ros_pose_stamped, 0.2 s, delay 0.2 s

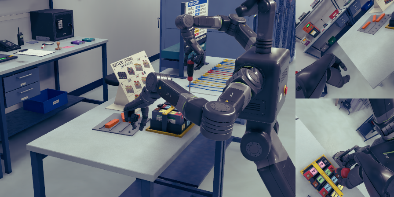R 377 -228 308, 30 8 -95, -92 -24 -31, 39, tips 15 20 125, 24 74 125, 6 74 125, -10 41 66, -21 39 59. L 366 371 201, 0 0 -100, -99 17 0, 6, tips 16 -32 124, 16 -62 126, 6 -43 74, -10 -40 66, -22 -39 59. Base. Camera -306 1658 792, 42 -85 -31, -90 -44 0
right_pose: {position: {x: 0.3771, y: -0.2279, z: 0.3085}, orientation: {x: -0.782, y: 0.603, z: -0.095, w: 0.126}}
right_gripper: {position: 0.0386}
right_thumb: {thumb_x: 0.0149, thumb_y: 0.0200, thumb_z: 0.1246}
right_index: {index_x: 0.0242, index_y: 0.0735, index_z: 0.1252}
right_middle: {middle_x: 0.0064, middle_y: 0.0737, middle_z: 0.1251}
right_ring: {ring_x: -0.0102, ring_y: 0.0406, ring_z: 0.0658}
right_little: {little_x: -0.0212, little_y: 0.0389, little_z: 0.0593}
left_pose: {position: {x: 0.3661, y: 0.3712, z: 0.2011}, orientation: {x: 0.646, y: -0.763, z: 0.000, w: 0.002}}
left_gripper: {position: 0.0060}
left_thumb: {thumb_x: 0.0155, thumb_y: -0.0319, thumb_z: 0.1239}
left_index: {index_x: 0.0159, index_y: -0.0625, index_z: 0.1257}
left_middle: {middle_x: 0.0062, middle_y: -0.0433, middle_z: 0.0739}
left_ring: {ring_x: -0.0098, ring_y: -0.0404, ring_z: 0.0656}
left_little: {little_x: -0.0216, little_y: -0.0393, little_z: 0.0595}
base: {forward: 0.0000, left: 0.0000, turn_left: 0.000}

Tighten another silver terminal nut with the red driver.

right_pose: {position: {x: 0.3767, y: -0.2271, z: 0.3086}, orientation: {x: -0.717, y: 0.679, z: -0.107, w: 0.115}}
right_gripper: {position: 0.0142}
right_thumb: {thumb_x: 0.0149, thumb_y: 0.0300, thumb_z: 0.1246}
right_index: {index_x: 0.0240, index_y: 0.0635, index_z: 0.1252}
right_middle: {middle_x: 0.0064, middle_y: 0.0637, middle_z: 0.1251}
right_ring: {ring_x: -0.0102, ring_y: 0.0407, ring_z: 0.0660}
right_little: {little_x: -0.0209, little_y: 0.0389, little_z: 0.0593}
left_pose: {position: {x: 0.3660, y: 0.3712, z: 0.2011}, orientation: {x: 0.646, y: -0.763, z: 0.001, w: 0.002}}
left_gripper: {position: 0.0062}
left_thumb: {thumb_x: 0.0154, thumb_y: -0.0317, thumb_z: 0.1240}
left_index: {index_x: 0.0158, index_y: -0.0624, index_z: 0.1257}
left_middle: {middle_x: 0.0061, middle_y: -0.0433, middle_z: 0.0740}
left_little: {little_x: -0.0211, little_y: -0.0394, little_z: 0.0588}
base: {forward: 0.0001, left: 0.0001, turn_left: 0.000}
